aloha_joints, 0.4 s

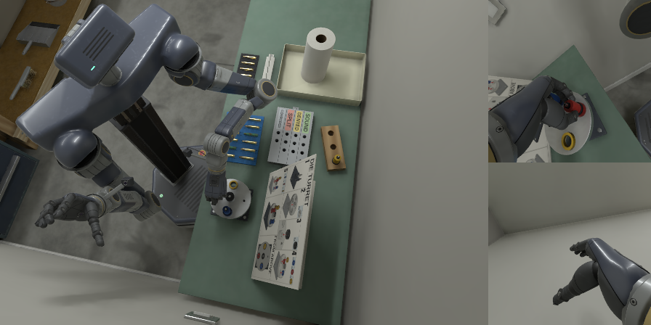R joints 8 29 12 141 1 -12 5, 350 -303 617, 82 -26 50, -52 -1 85, 96, tips 15 -12 123, 21 106 124, 4 106 125, -13 107 122, -28 104 102. L joints 35 56 -87 117 48 -72 19, 370 -15 110, 0 1 -100, -53 85 1, 19, tips 16 -30 123, 23 -64 125, 6 -64 125, -10 -40 65, -21 -39 58. Torso joints 634. Base. Camera 700 -117 1271, -26 21 -94, 75 66 -6
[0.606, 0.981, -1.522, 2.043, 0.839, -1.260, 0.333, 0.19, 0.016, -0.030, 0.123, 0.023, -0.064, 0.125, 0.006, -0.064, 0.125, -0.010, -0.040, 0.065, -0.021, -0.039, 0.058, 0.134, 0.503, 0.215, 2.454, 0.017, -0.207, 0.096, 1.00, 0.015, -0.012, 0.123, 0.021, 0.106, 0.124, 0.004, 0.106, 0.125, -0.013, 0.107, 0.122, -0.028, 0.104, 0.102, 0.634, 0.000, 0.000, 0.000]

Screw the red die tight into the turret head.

[0.531, 1.113, -1.439, 1.723, 1.553, -1.266, -0.740, 0.03, 0.016, -0.056, 0.114, 0.022, -0.052, 0.121, 0.006, -0.050, 0.119, -0.010, -0.040, 0.060, -0.020, -0.039, 0.054, 0.135, 0.503, 0.215, 2.454, 0.017, -0.208, 0.095, 1.00, 0.015, -0.012, 0.123, 0.021, 0.106, 0.124, 0.004, 0.106, 0.125, -0.013, 0.107, 0.122, -0.028, 0.104, 0.102, 0.634, 0.000, 0.000, 0.000]
